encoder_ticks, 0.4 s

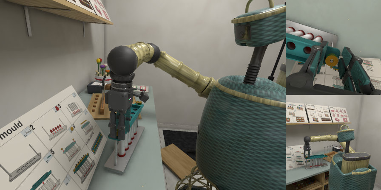R joints 115 -5 94 95 115 89 -84, 479 340 176, 0 1 -100, -9 100 1, 36. Torso joints 406. Base. Camera 282 745 474, 28 -89 -35, -94 -33 8
3358,1992,3120,3128,3356,3061,1088,36,406,0,0,2048

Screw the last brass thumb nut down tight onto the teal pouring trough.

3430,1978,3053,3108,3423,2995,1596,25,406,0,0,2048
